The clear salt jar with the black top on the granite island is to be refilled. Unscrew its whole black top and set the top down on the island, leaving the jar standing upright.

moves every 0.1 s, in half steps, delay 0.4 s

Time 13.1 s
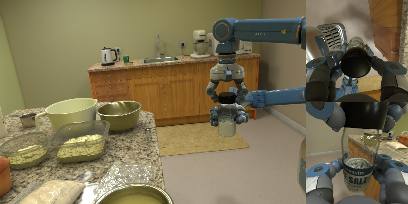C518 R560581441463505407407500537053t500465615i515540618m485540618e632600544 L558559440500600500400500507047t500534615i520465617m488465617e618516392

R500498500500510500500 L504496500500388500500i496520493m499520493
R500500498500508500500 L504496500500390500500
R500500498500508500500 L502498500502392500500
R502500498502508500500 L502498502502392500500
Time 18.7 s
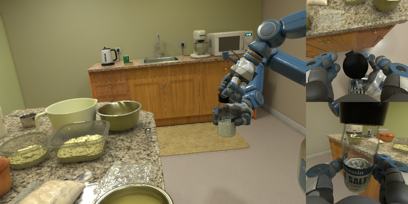C518 R560581440433505426426500567053t500464615i515539617m484539617e634541538 L559555440434575505514506599076t500550616i515451618m485451618e655496392

hold
L498502496t500497500i500502500m500502500
L498504494t500491500i500508500m500508500
Lt500488500i500511500m500511500
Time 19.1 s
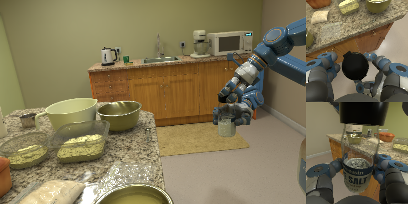C518 R560581440433505426426500567053t500464615i515539617m484539617e634541538 L559555441430571505521513597076t500550616i515451618m485451618e656496391

Lt500488500i500511500m500512500
Lt500495500i500511500m500510500
Lt500495500i500506500m500506500
Lt500499500i500501500m500501500
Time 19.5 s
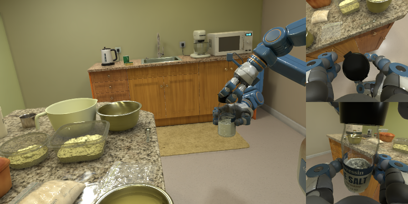C518 R560581440433505426426500567053t500464615i515539617m484539617e634541538 L559556440430571505520513597072t500548616i515452618m485453618e656496391

Lt500491498i500505498m500507498
R502498498500506500500 Lt500483494i500512496m500514496
R502498498500516500500 Lt500481492i500514495m500517494
R502498496500526500500 Lt500485494i500510497m500516495
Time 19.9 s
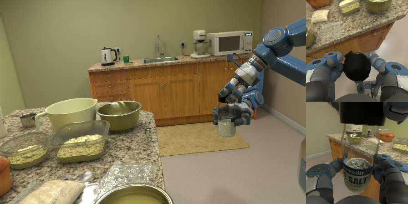C518 R560581440433505426426500567053t500464615i515539617m484539617e634541538 L559556440430571505520513597052t500538616i515464618m485462618e656496391

R500498496500534500500 Lt500487496i499508498m501517495
R500498498500536500500 Lt500489497i499507498m502515496
R500498500500536500500 Lt500490498i498505499
R500498500500528500500 Lt500491498
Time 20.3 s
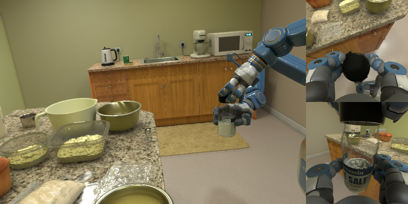C518 R561581440427505431431500573053t500464615i515539617m484539617e633535533 L559556440430571505520513597046t500533614i516469616m484462618e656496391

R500500498500518500500t500523490i500479494m500479494 L500498500t500491498i497504499
R500498500500510500500 L500494500t500492498i497503499m503512497
R500498500 L502492500i497502499
L502492500t500493499i498502500m504511498
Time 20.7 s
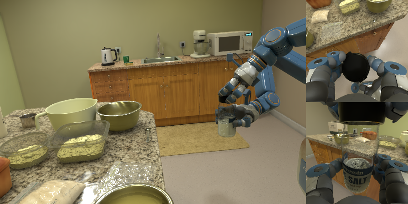C518 R561581440414505450450500586053t500464615i515539617m484539617e629531525 L559556440430571505520513597046t500534615i516469616m484461618e656496391

Li498501500
Lt500494499
Li497500500m504510498
Lt500496499m504509498
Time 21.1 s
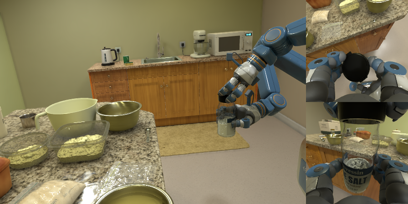C518 R561581439409505458458500591053t500464615i515539617m484539617e627530521 L559555440430571505520513597046t500534615i516469616m483462618e656496391

Li497499500m505508498
Lt500497499i497498500
L502498500
hold
Lt500495499i498501500m503511498
Lt500492498i499503500m502512497
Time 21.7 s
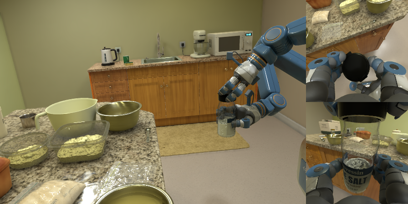C518 R561581439410505458458500591053t500464615i515539617m484539617e627531521 L559555440430571505520513597047t500534616i516469617m484461618e656496391

Lm501513497
L502490498
L502476498i500502499m501511497
L492456498t500493498m501510497
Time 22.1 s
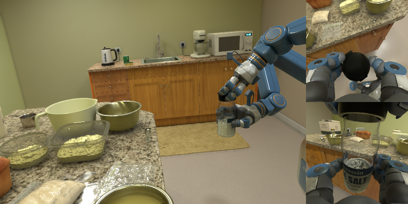C518 R561581439410505458458500591053t500464615i515539617m484539617e627531521 L559555440430571505520513597048t500535616i514467617m486461618e656496391

L476436497i500501500m501509498
R494500504 L448442494500502500500t500494498
R482498507500502500500 L416472491498504500500m501511497
R459500519500506500500 L396494489498506500500
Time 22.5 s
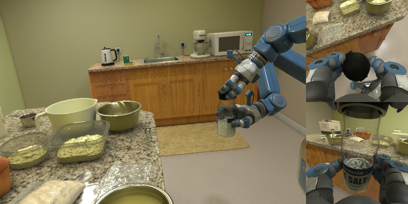C518 R561581439410505458458500591053t500464615i515539617m484539617e627531521 L559551440430571505520513597048t500535616i514468617m486462618e656496390

R435500530500508500500 L390500489500506502500i501502499
R419498537500508500500 L392498487502506502500t500493498
R415498539500510500500 L394498489500506502500m501512497
R415498539500510500500 L392502489500506502500t500492498i501502500m500512497
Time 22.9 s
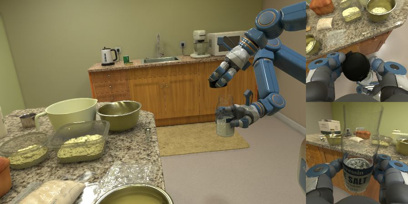C518 R558580441409505459459500591053t500464615i515539617m484539617e627531521 L545542438430571506522514597048t500535615i514468617m486462618e647499396

R415498537500510500500 L392506489500506502500t500491498
R415498537500510500500 L398520487500506502500i501503500m500513497
R415498537500510500500 L408540487m501513497
R415498539500510500500 L424564490502504502500t500492498i500502499m502511497
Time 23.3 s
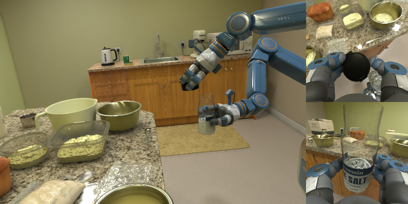C518 R540581449406505465465500594053t500464615i515539617m484539617e624535522 L521542436430571509526514595047t500535615i515468617m486462618e628509403

R417498537500510500500 L444582494t500493498i500501499
R417496537500512500500 L462594495500502502500t500494499m502510498
R417496539500512500500 L472600497i499500500m502509498
R423498536500510502500 L476602497m502511497
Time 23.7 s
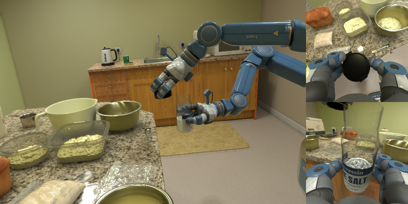C518 R521581457404505472472500596053t500464615i515539617m484539617e620541520 L500549433431571512530514594047t500535616i515469617m484462618e609527407

R437498528500508502500 L476604495t500494498
R455498519 L482602497500502500500m502510498
R474496511500504500500 L488602498
R488498506 L494582500
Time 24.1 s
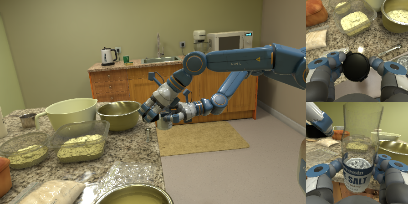C518 R502581465402505480480500598053t500464615i515539617m484539617e614548515 L491571432431571513531514594047t500535616i515468617m485462618e604535407

R496496502 L498554500m502512497
L502526500t500493498i500501500
L502514500
L502506500
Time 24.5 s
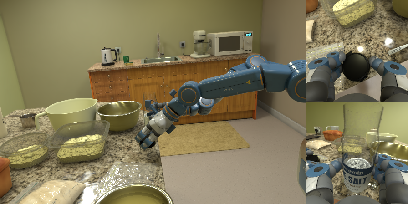C518 R493581469401505484484500599053t500464615i515539617m484539617e611552512 L487593432431571513532514594047t500535615i515468617m485462618e599544407

Li499501500
hold
hold
Lt500497499m501506499
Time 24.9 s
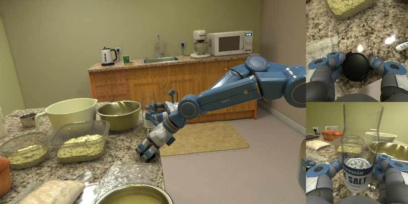C518 R493581469401505484484500599053t500464615i515539617m484539617e611552512 L487599432431571513532514594047t500534615i516468617m485462618e599545407

L500504500t500499500i500501500m500501500
Lt500501500i500499500m500499500
L500502500t500502500i500498500m500498500
Lt500502500i500497500m500498500
Lt500503500i500496500m500498500
Lt500507500i499490500m500495499
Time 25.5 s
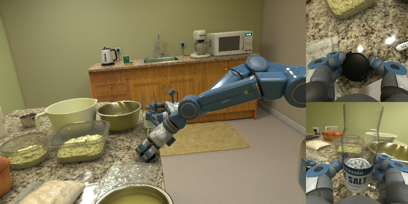C518 R493581469401505484484500599053t500464615i515539617m484539617e611552512 L487599432430571513532514594048t500535615i516468617m485460618e599545407

R500498498 L502498500t500509501i499488501
R492500490 L508490500t500510501i499492501m500498500
R481502475 L514476498t500508500i499497500m500501500
R461506453 L524452487t500503500m500503500
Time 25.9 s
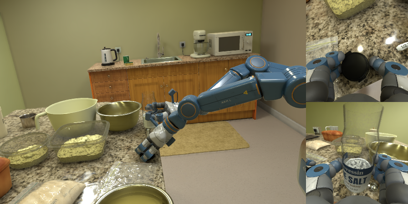C518 R493581469401505484484500599053t500464615i515539617m484539617e611552512 L487599431431571513532514594052t500537615i516466616m485458618e599545407

R444512434 L539434475t500499500
R444528432 L547434461t500497500
R456540445 L551442454
R475540471 L554446450
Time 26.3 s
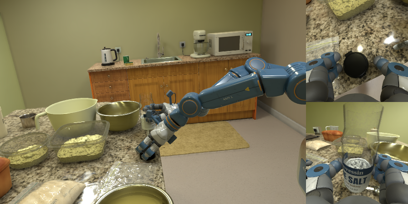C518 R488582464401505484484500599053t500464615i515539617m484539617e608556505 L490594431431571513532514594067t500546616i515458617m485456617e601539406

R492530490 L552448452
R502516500 L547452455
R502510502 L541460461e539466459
L529472471e527478469
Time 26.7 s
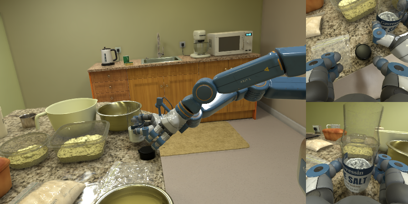C518 R478590452401505484484500599053t500464615i515539617m484539617e602570488 L501581421431571514532514594063t500544616i515458617m485458617e612523398

L517484483
L508492494
hold
R502500500
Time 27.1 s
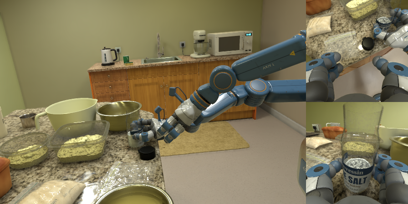C518 R478592452401505484484500599053t500464615i515539617m484539617e602572487 L509573413431571513532514594063t500544616i515458617m485458617e620515390

hold
hold
hold
R500502500
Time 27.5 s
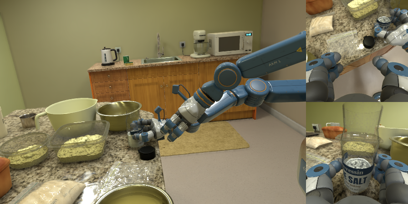C518 R478592453401505484484500599053t500464615i515539617m485539617e602572487 L510572412431571513532514594063t500544616i515458617m485458617e621514389

Rt500515495i500486497m500486497
Rt500499500i500499500m500499500
Rt500488501i500508500m500508500 L500500500
R502500498t500486501i500510500m500510500
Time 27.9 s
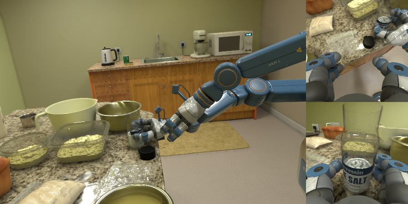C518 R478592453401505484484500599053t500464615i515539617m485539617e602572487 L510572412431571513532514594063t500544616i515458617m485458617e621514389

Rt500486499i499510499m500510499
Rt500493499i500506499m500506499
R504498500t500498500i500502500m500502500
R512496502
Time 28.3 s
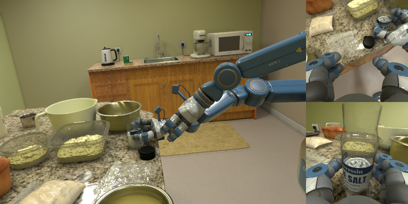C518 R478593453401505484484500599065t500456616i516544618m485544618e602572487 L510572412431571513532514594063t500544616i515458617m485458617e621514389

R526490505t500501500
R550480508
R572472512
R582464515
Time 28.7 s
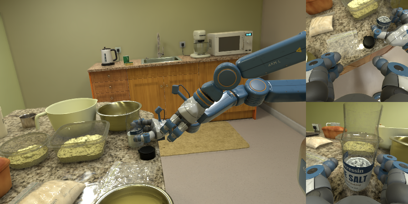C518 R479592453401505484484500599077t500449616i515549617m485549617e602571489 L510572412431571513532514594063t500544616i515458617m485458617e621514389

R578460512
R568460510
R558464508
R540474507
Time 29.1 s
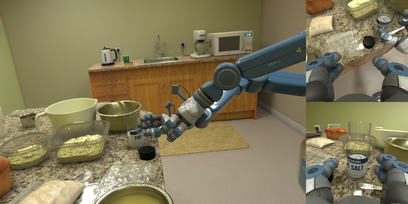C518 R493587455401505484484500599076t500450616i515549618m485549618e607556503 L510572412431571513532514594063t500544616i515458617m485458617e621514389

R524484505
R510492502
R504496500
hold
